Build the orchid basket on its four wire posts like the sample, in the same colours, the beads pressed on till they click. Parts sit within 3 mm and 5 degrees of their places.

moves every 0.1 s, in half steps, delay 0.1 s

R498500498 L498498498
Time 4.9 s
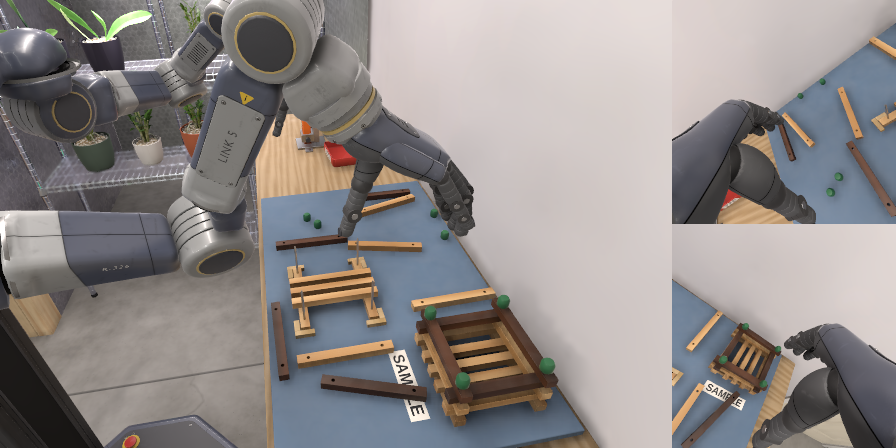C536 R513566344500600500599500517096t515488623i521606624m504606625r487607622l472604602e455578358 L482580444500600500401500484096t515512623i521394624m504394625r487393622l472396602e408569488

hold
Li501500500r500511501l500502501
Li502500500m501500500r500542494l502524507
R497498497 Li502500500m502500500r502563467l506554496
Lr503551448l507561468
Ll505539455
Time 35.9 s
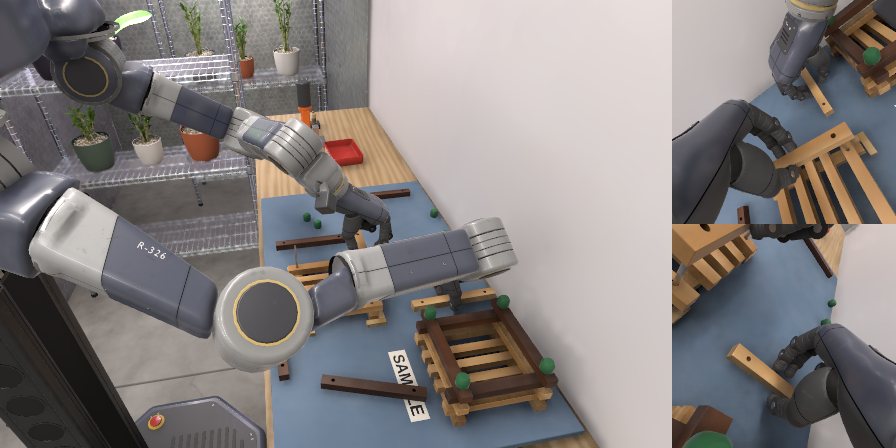C536 R545637385520598504481500598027t514526624i524568626m506568625r490540566l478539560e475579321 L508618394498600498402498480011t515467625i524441626m506440625r490457556l478458551e449588458

L498506500
L498516500
L498526502
L498532502
L498536502
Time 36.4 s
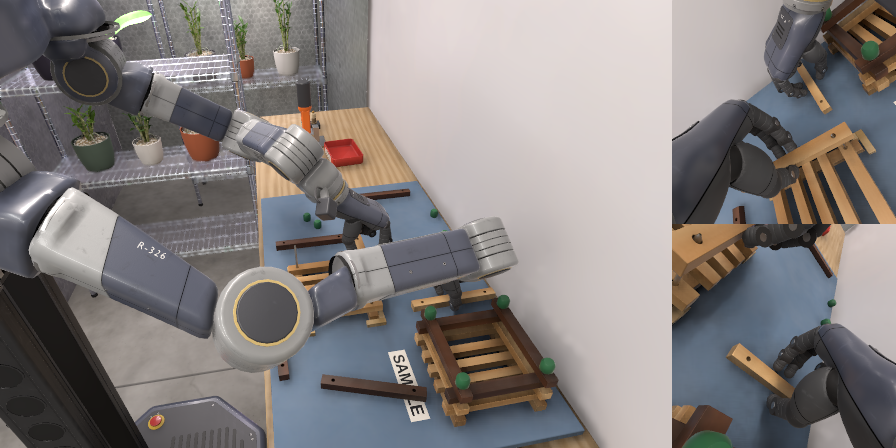C536 R545637385520598504481500598027t514526624i524568626m506568625r490540566l478539560e475579321 L508622394498600498402498480011t515467625i524441626m506440625r490457556l478458551e448589458

L498536502t501490497i499505498m500504499
L498528502t500497499i500502500m500501500e495506503
Rt501505500i500494500m500496500 L498518500t500501500i500499500m500499500
R498500500i500493500m500495500 L498508500t500502500i500498500m500498500
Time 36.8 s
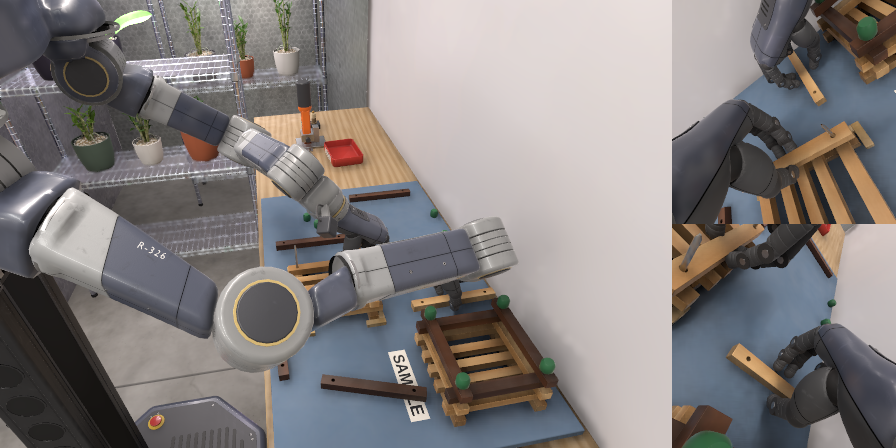C536 R545637385520598504481500598027t514526624i524568626m506568625r490540566l478539560e475579321 L508629394498600498402498480012t514468625i524441626m506440625r490457556l478458551e446592458

R498502500498500498500t500505500i500493499m500495500 Lt500503500i500497500m500497500
Rt500505500i500493499m500495500 Lt500504500i500495500m500496500
Rt500504500i500494500m500495500 L498496502t500505500i500493500m500495500r500502504l501502502
Rt500499500i499500500m500495500 L498488502m500496500r500501504l500501503
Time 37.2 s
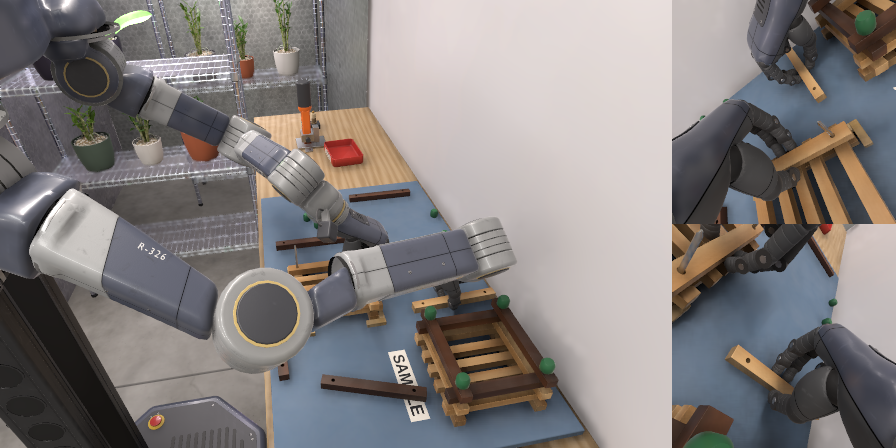C536 R545637385521598503481501598015t515531625i524560625m506562625r490540566l478539560e475579321 L508631394498600498402498479019t514471625i524438626m506437625r490457556l478458551e446593458

Rt500503499i499499499m500499499 L498480500t501502500m500497500r500502507l501502506
Rt501509497i499497498m500498498r500500499l501501499 L498472500500506500500
Rt501514496i499495498m500497498r500500497l501500497 L498468502500516500500r500500504l500500503
R496486501500502500500i499494498m500496498l501500497 L494462507500524500500r500500502l500500502
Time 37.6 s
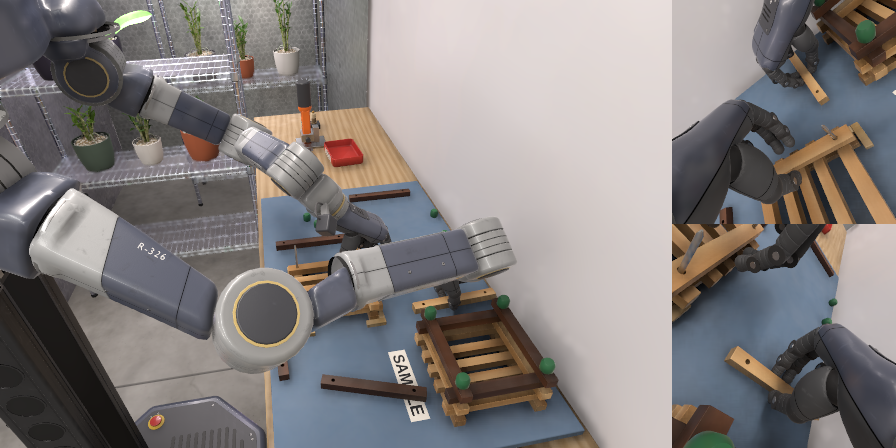C536 R545637384521598503481501598013t515532624i523559625m506560625r490540566l479539559e475579321 L508627394498600498402498481027t515475625i524432626m506433625r490460563l479461557e447591459

R496470501500506500500m500495498r500500497l501500497 L490456510500530500500r500500502l500500502
R493454503500516500500r500500497l501500497 L486456515500534500500e494482540
R489446502500526500500 L483460521500534498500r500500502e488482545
R481442502500532500500r499500497l500500498 L478464526500534498500
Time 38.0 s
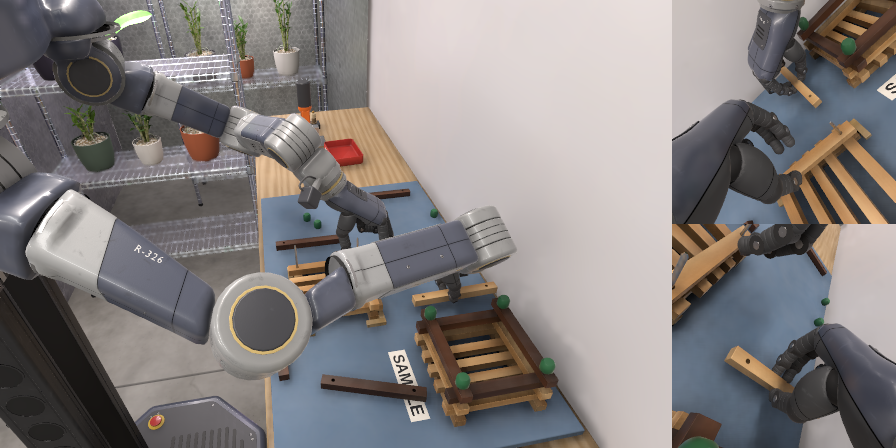C536 R544632385521598502487500599012t515533624i523559625m506560625r491540562l480539556e475578318 L506618396498600499400498503027t515475625i524432626m506432625r490459565l479461559e446588465

R474442505500534500500e491490457 L473470529500534500500
R464448507500534500500r500501497l500501498e491488457 L472476535500534500500
R456454507500534500500 L471484539500534500500
R449462507502536500500 L471488539500534500500
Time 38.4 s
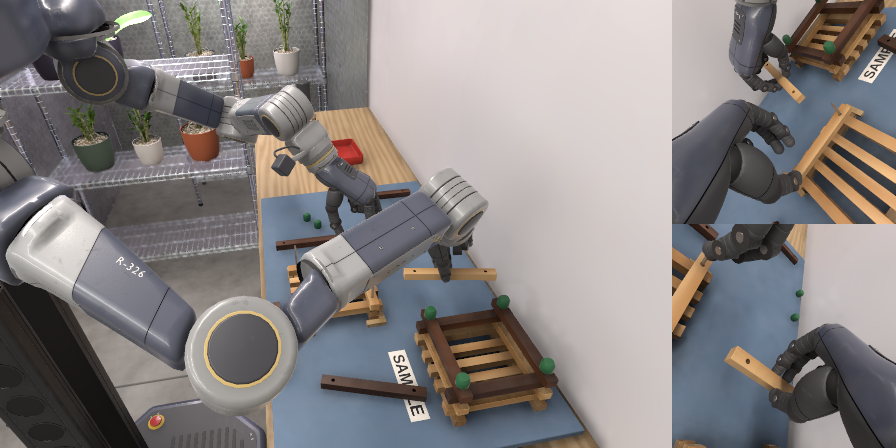C536 R539620385521598497512501599012t515533624i523559625m506560625r490540559l479539553e473577308 L501612403499600500404499529027t515475625i524432626m506432625r490459566l479461559e441587475

R445468507502536502500t502511497r499501498l500501499 L469492538500534502500
R441474508500536502500 L469496538500534500500
R439480507500536502500 L471498539500534500500
R437486509500536500500r500502499l500501499 L469502538500534500500e458498532
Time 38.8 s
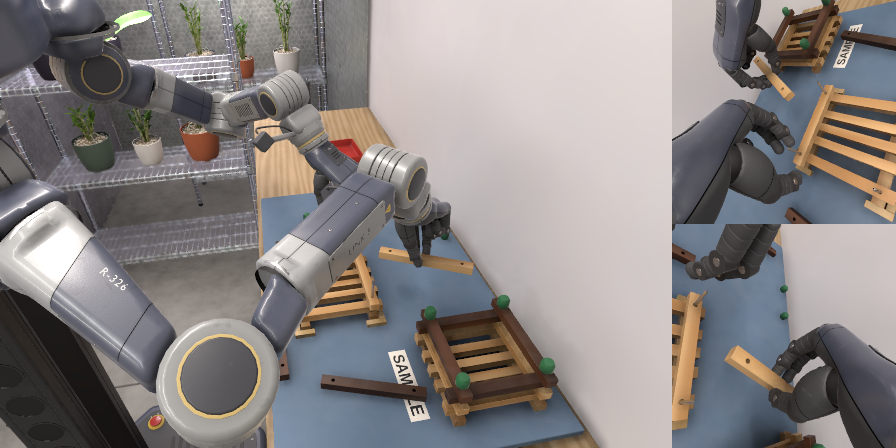C536 R528613386520598491538500592012t515533624i523559625m506560625r490541557l479541552e470576301 L495610411499600500415499552027t515475625i524432626m506432625r490459566l479461559e431587484

R437492507500536500500 L469504538500534500500e459498530
R437494507500534500500 L471508539500536500500e460500524
R437496507500534502500 L472512537500536500500
R437498507500536502500 L472518535500534500500
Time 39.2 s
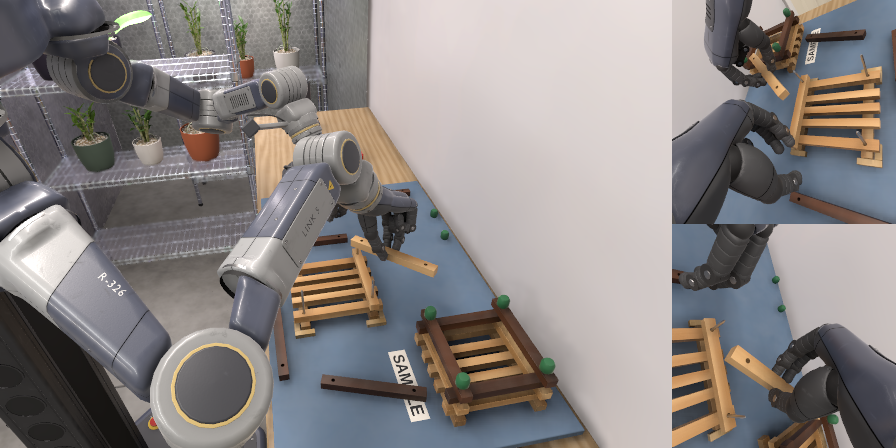C536 R514611388517598487561500579012t515533624i523559625m506560625r490543556l478542551e469578300 L489611420500600500431500573027t515475625i524432626m506432625r490459566l479461559e422588491

R437500509500536502500e510508529 L472524533500534500500
R437500509500536500500e513506534 L475528529500534500500
R437500507500536500500 L480534524500534500500
R437502507500534500500 L484540519500534500500
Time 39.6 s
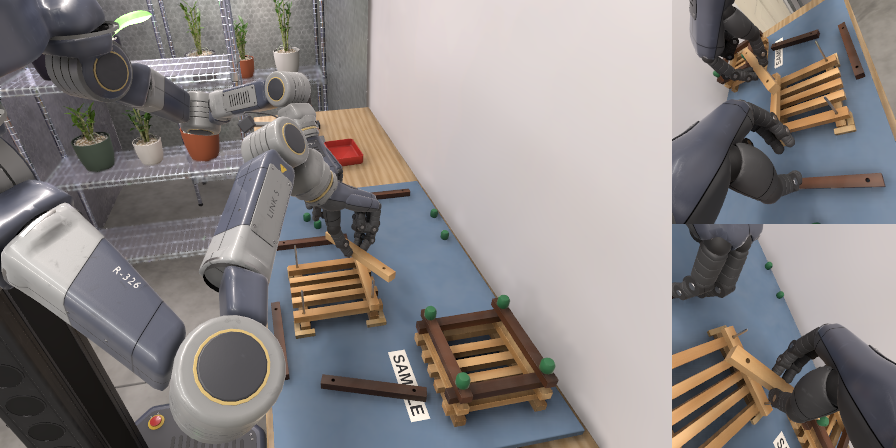C536 R501610389513598483580500560012t515533624i523559625m506560625r490543556l478542551e470580306 L483616427500600500452500588027t515475625i524432626m506432625r490459566l479461559e414590493

R437502507500534502500 L487542514500534500500
R437504507500536502500 L492540509500532500500
R438506505500536500500 L495536503500526500500
R444508504498532500500e507504555 L496526501500518500500
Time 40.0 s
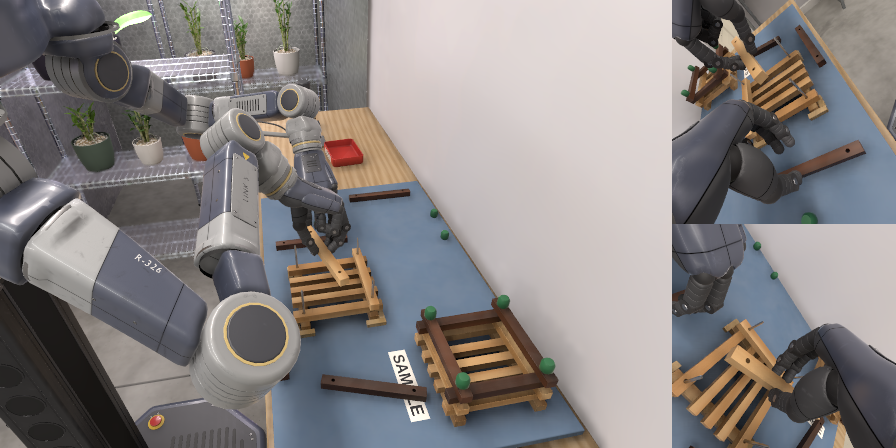C536 R487611391507598481593500536012t515533624i523559625m506560625r490543556l478542551e472584318 L481625431500600500476500597027t515475625i524432626m506432625r490459566l479461559e412592492

R454510504498526502500e523468544 L498518500500510498500
R471516502500516502500e524460522
R488518499500508500500e513478505 L498502498500502500500
R497512497e504492499
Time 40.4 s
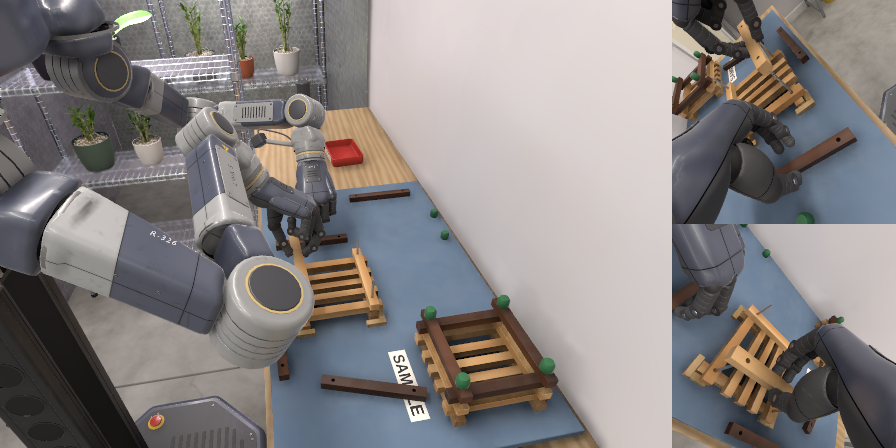C536 R477614392504598479598500518012t515533624i523559625m506560625r490543556l478542551e475581326 L481630431500600499485501599027t515475625i524432626m506432625r490459566l479461559e413593491

R498504498
hold
hold
R500500498500504500500e502494500 L498510500
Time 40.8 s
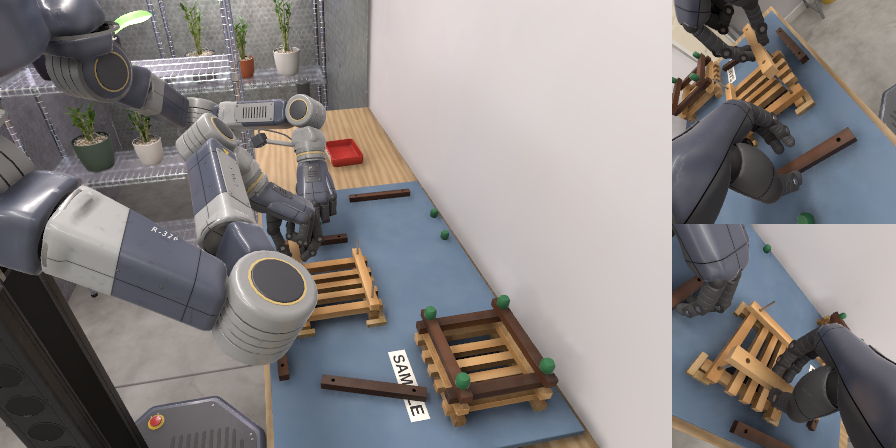C536 R477615392503598479599500517012t515533624i523559625m506560625r490543556l478542551e476580327 L481630431500600499485501599027t515475625i524432626m506432625r490459566l479461559e413593491

R500500498500506498500e506488501 L498524498502498500500
R500500498e508484500 L500528498
R498502498e509484498 L498524500
R498506498e507486497 L496516499
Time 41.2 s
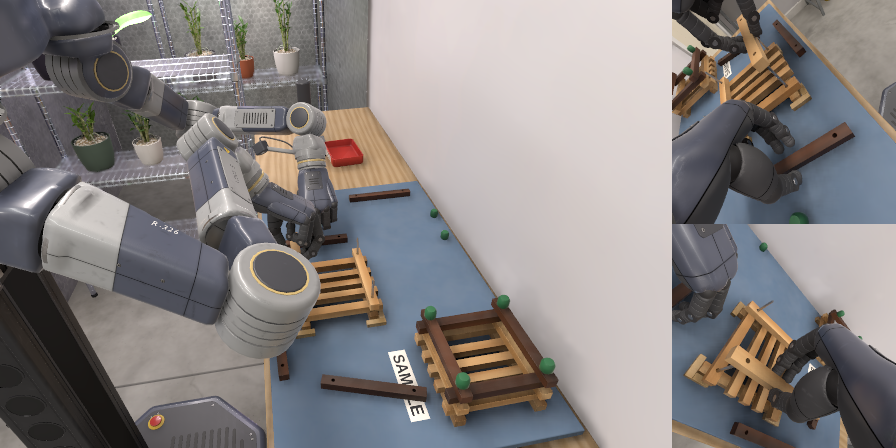C536 R478616392504598479599499514012t515533624i523559625m506560625r490543556l478542551e477578327 L481635431500600500484500599027t515475625i524432626m506432625r490459566l479461559e413594490

R498508500e507486495 L498508498
R498510498e505486497
R498510498e505488497 L498500498
Re502492498
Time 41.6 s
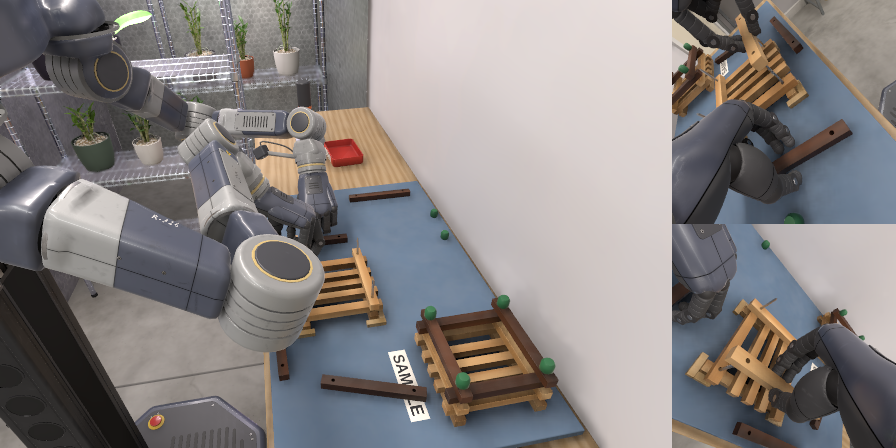C536 R478618392503598479599500514012t515533624i523559625m506560625r490543556l478542551e478575327 L481636431500600500485500599027t515475625i524432626m506432625r490459566l479461559e412595489

hold
R498500500
hold
hold
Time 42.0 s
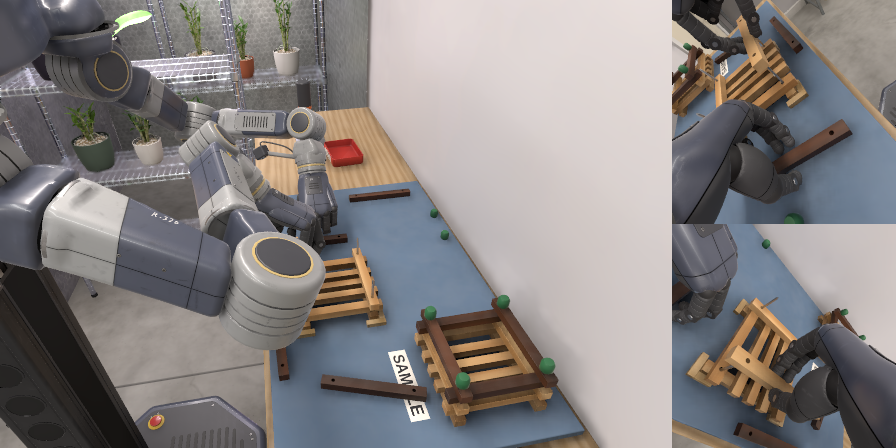C536 R478618392503598479599500514012t515533624i523559625m506560625r490543556l478542551e478574327 L481636431500600500485500599027t515475625i524432626m506432625r490459566l479461559e412595489

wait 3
L498500498
hold
hold
L498498498
R498502498
R498510498
R498520498
R498528498
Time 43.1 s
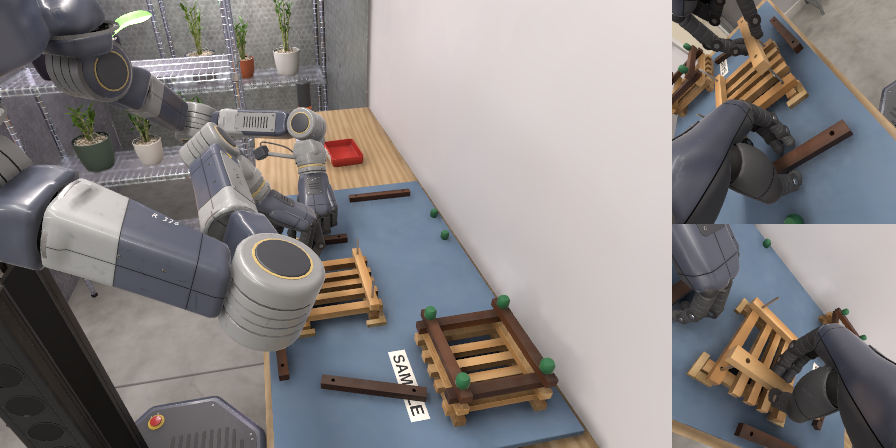C536 R478620392503598479599500514012t515533624i523559625m506560625r490543556l478542551e478574326 L481637430500600500485500599027t515475625i524432626m506432625r490459566l479461559e412595489

R497534497t500511497
R496536499
R498532500t500505499i500497499m500497499 L498500500t500494500i500507500m500505500
R498524498t501500500i500500501m500499500e498504498 L498502500
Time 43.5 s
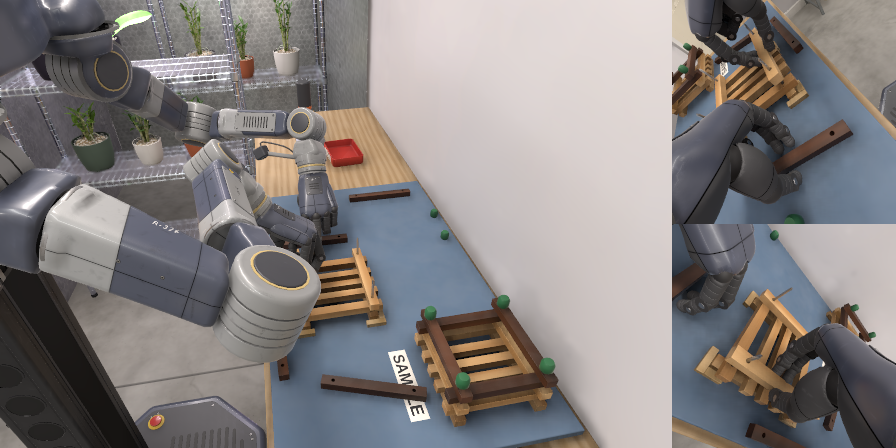C536 R477627392503598479599500514012t515533624i523559625m506560625r490543556l478542551e477578326 L481636430500600500485500599027t515475625i524432626m506432625r490459566l479461559e412595489

R498514498t500499500i500502500m500502500 L498504500t500494500i500507500m500505500
Rt500498500i500503500m500503500 Lt500494500i500507500m500505500
Rt500497500i500504500m500504500 Lt500495500i500507500m500505500
Rt500495500i500506500m500506500r500499502l500499501 Lt500500499i500502499m500505500
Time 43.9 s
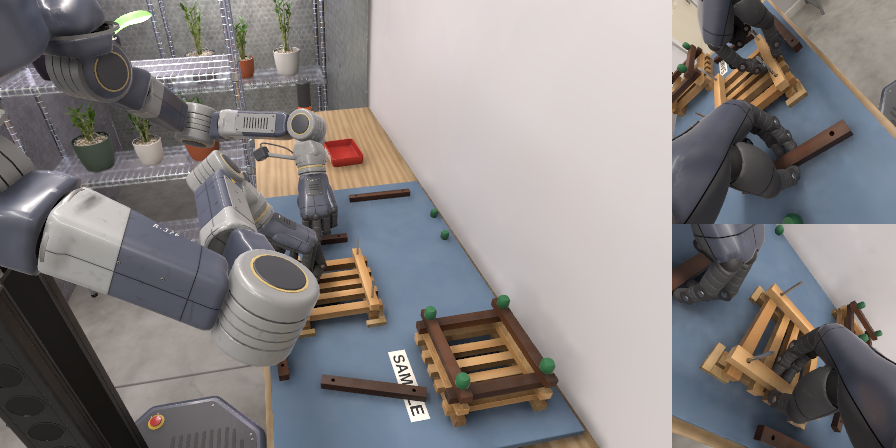C536 R478630392503598479599500514015t515531625i524561625m506562625r490543556l478542551e476578325 L481637431500600500484500599014t515468625i524440626m506438625r490459566l479461559e412595489

R498494500i500505500r500496503l501497503 L498492498t500495498i499505498m500501499
R498484500i500505500r500499505l501498505 L498478498t501489497i499506498m500502498r500500498l500500499e509486508
R498470498502500500500i500502500r500499503 L499454494t501485496i499507498m500503498r500500497l501500497e514478513
R497456495504500501500r500501505l500500502 L503430488t502485496i498507498m500505498e524472513
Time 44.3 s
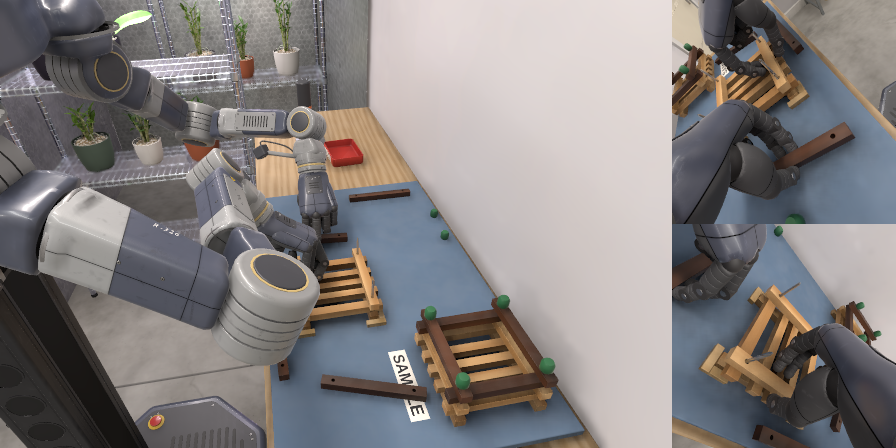C536 R478629392504598479599499514026t515526625i524567625m506567625r490540559l479539554e476578325 L481635431500600500485500599012t515468625i524442626m506440625r490459566l479461559e412594490

R495442485506498501500l500500503 L507420475t502487496i498508497r500500497e539468508
R492430470508498502500r500501503e512460464 L513424458r500500497l500500498e551466501
R490434451510498502500r500500502l500500503e512436443 L519440439500498500500l500500498e562470489
R485452429510498502500e497446418 L525458422r500500497l500500498e567476476
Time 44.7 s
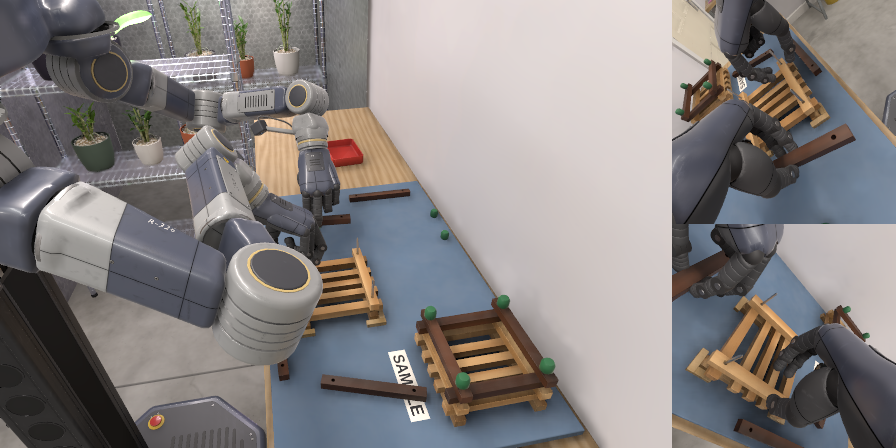C536 R477617389503599483599500515027t515526625i524568625m506568625r490541564l478539557e478572321 L483620426500600500484500599011t514467624i524442626m507440625r490460562l479461556e420587492

R482476414510498502500r500499501e474476392 L527476420l500499498e564482469
R481500408510496502500r500499501e451494377 L523488431r500500497l500499498e552488468
R481522416508498502500e434502377 L514500452e534496477
R482544431508498502500e425504392 L507510475t503487496r500499498l500499498
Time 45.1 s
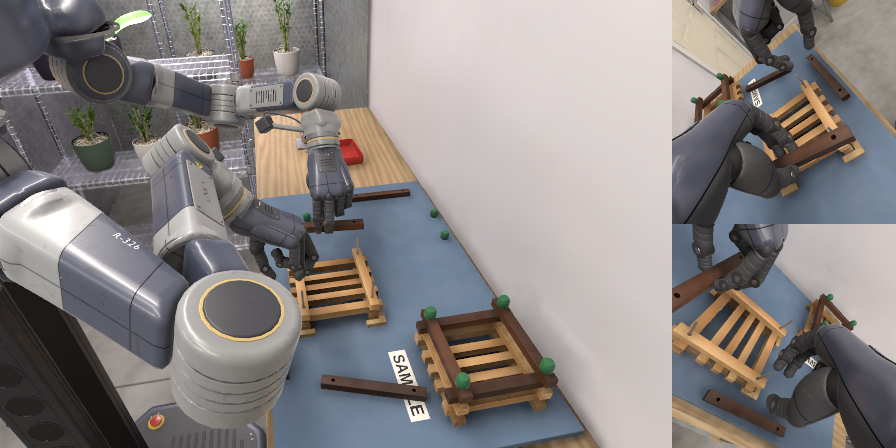C536 R474611372502600491599500517027t515526625i524568625m506568625r490541565l478539559e473565299 L489614410499600500484500599011t514467624i524442626m507440625r490460559l479460553e434583486

R486560452508498502500e429506413 L502512492
R492568472508498502500e441510440 L498508500
R497562487508498502500e458512466 L498502502r499499499l500499499
R499544496
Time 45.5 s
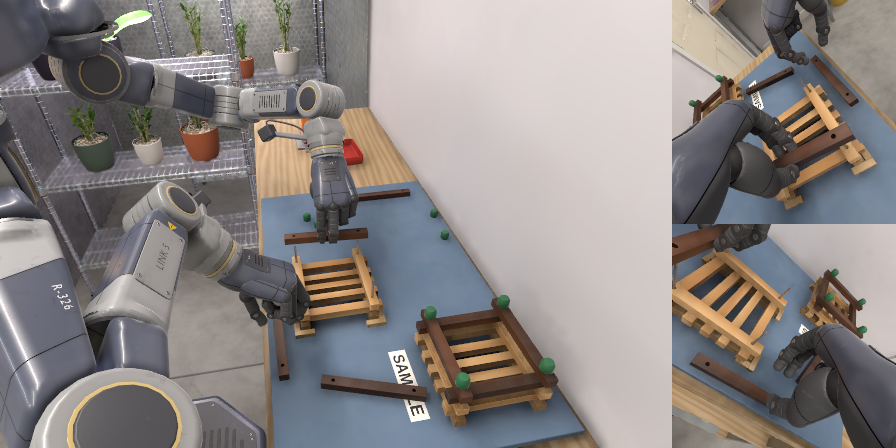C536 R471623361500600498598500519027t515526625i524568625m506568625r490540566l478539559e458567280 L490615406500600500484500599011t515467624i524442626m507440625r490459557l478459552e435583484

R498524500
Lm499506497r500499499
R498500500500500500500
hold
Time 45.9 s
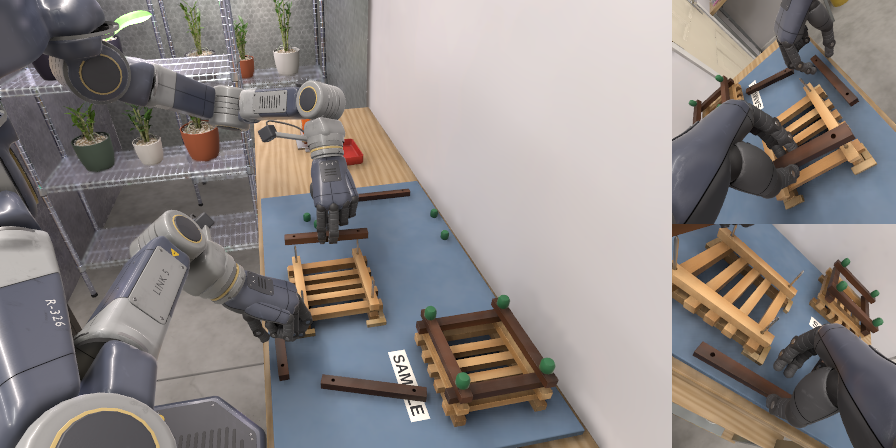C536 R471630360500600500598500519027t515526625i524568625m506568625r490540566l478539559e455569278 L490616406500600500484500599011t515467624i524442626m506440625r490458556l478458551e435583484

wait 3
L498500502
hold
L498498502
hold
hold
R498512502 L498500500500496500500
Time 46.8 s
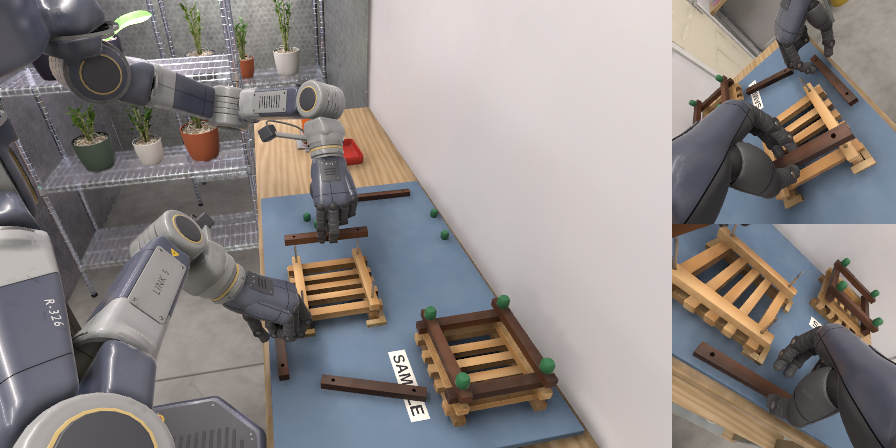C536 R471630360500600500598500519027t515526625i524568625m506568625r490540566l478539559e455568278 L490616406500600500484500599011t515467624i524442626m506440625r490457556l478458551e435583484

R498524502 L498500500500494500500
R496528501 L498498500500492500500
R496524501 L498498498500494500500
R498516500 L496500499500496500500
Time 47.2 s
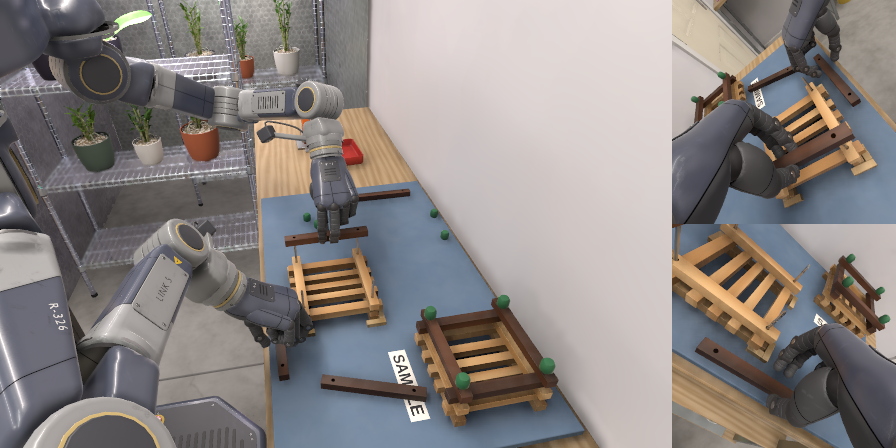C536 R471634361500600499598500519027t515526625i524568625m506568625r490540566l478539559e455571278 L490615406500600500480500598011t515467624i524442626m506440625r490457556l478458551e435584484

R498510500 L496502499
L498506500
L500508500
L498510502
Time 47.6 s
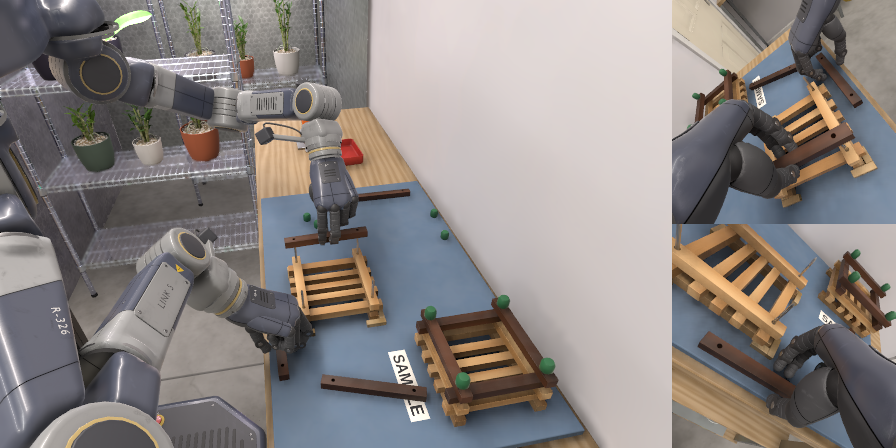C536 R471637361500600500598500519027t515526625i524568625m506568625r490540566l478539559e454572278 L490616406499600500478500598011t515467624i524442626m506440625r490457556l478458551e434584484

L498510502
hold
hold
L498500500
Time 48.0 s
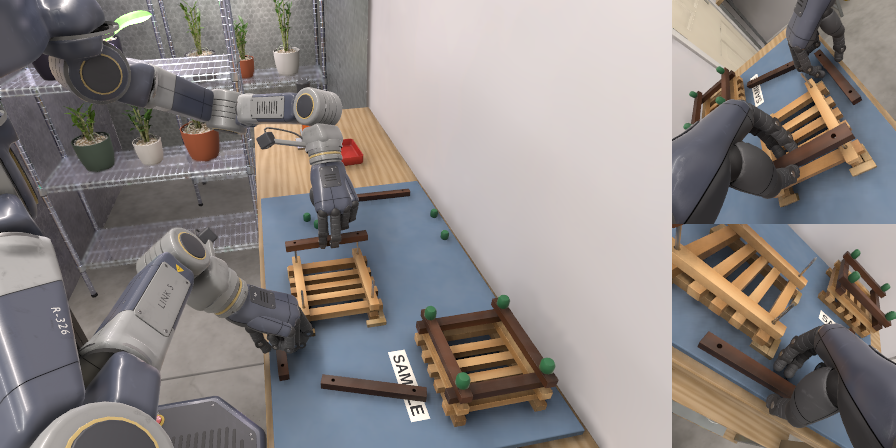C536 R471637361500600500598500519027t515526625i524568625m506568625r490540566l478539559e454572278 L490618406499600500478500598011t515467624i524442626m506440625r490457556l478458551e434585484

hold
Rt500505500i500496500m500496500
R498502500t500506500i500495500m500495500 L496508499
R498504502i500495500m500495500 L496516499
Rt500505500i500494500m500495500 L498526502m500505498r500499500
Rt500505500i500495500m500495500 L498530502
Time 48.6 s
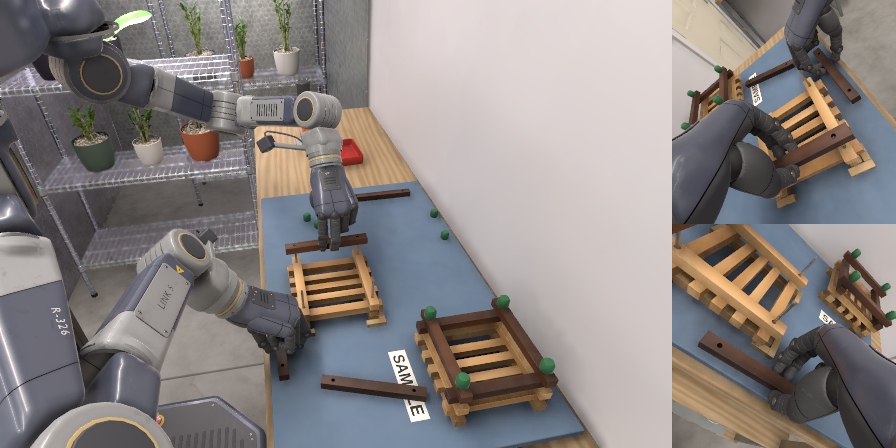C536 R471637361500600500598500519017t515531625i524564626m506563625r490540566l478539559e454572278 L490620406499600500478500598011t515467624i524442626m506440625r490457556l478458551e433586483

Rt500505500i500494500m500495500e475524491 L498520500
Rt500503499i500498499m500499499e446554486 L498506500
R498500500502500500500t501508497i499497498m500498498r500500499l501500499e429566487
Rt501512496i499495498m500496498r500500497l501500497e428566495
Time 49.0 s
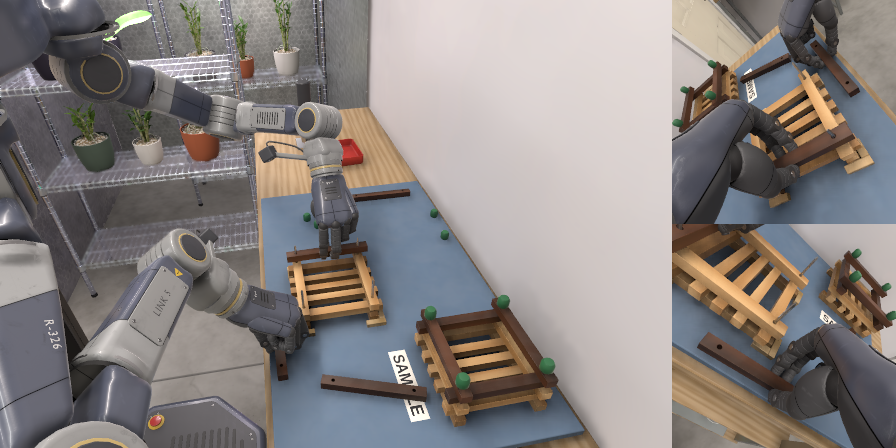C536 R471637361500600500598500519013t515532625i524560626m506560626r490540566l478539559e448578277 L490625406499600500478500597011t515467624i524442626m506440625r490457556l478458551e432589483

Rt501512496m499495498e427564505
Ri499494498m499494498r500500497e426562513
Rr500500497l501500498e426558519
Ri499493498l501501498e429554524
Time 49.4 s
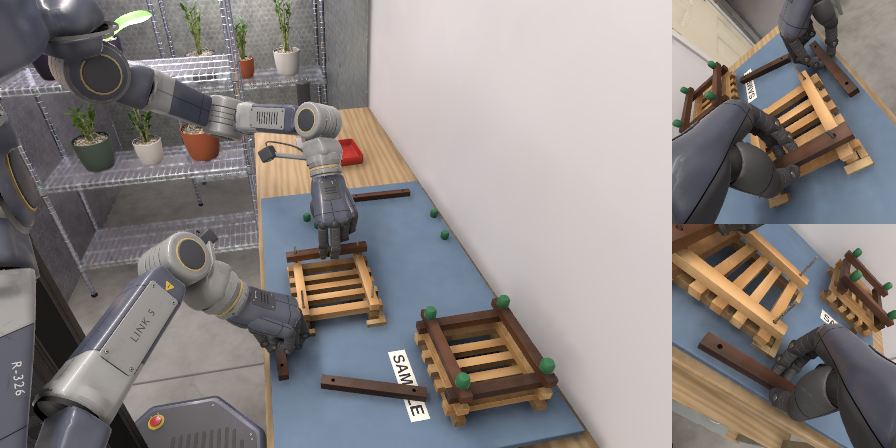C536 R471637361499600500598500519012t515534624i524560626m506561625r490540563l479539556e432592277 L490625406499600500478500598011t515467624i524442626m506440625r490457556l478458551e432589483

Ri499494498r500500497l500501498e444542523 L498504500t501493498i499505499m500503499
Rm500495498r500500497l500500498 L498512500t500499500i500501500m500501500
R498500500 L498514502t500501500i500499500m500499500
Rr500501498l500501498 Lt500502500i500497500m500497500
